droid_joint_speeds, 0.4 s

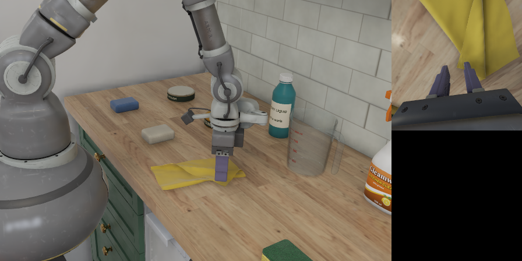R joints 15 41 -6 120 15 20 4, 418 -140 42, 1 1 -100, 61 79 1, 32. Torso joints 243. Camera -113 -864 593, 48 76 -44, 85 -52 3

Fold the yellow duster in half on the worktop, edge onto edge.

[0.06, 0.13, 0.08, -0.04, 0.03, -0.11, -0.04, 0.69, 0.000]
